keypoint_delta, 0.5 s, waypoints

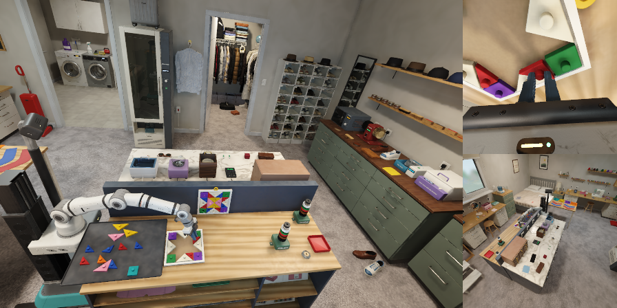R -85 1209 878, 35 93 -9, 27 -1 96, 14. Base. Camera 1255, 7 53 85, 99 -13 0

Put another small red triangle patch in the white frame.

R504509502504501513496501486 B500500500
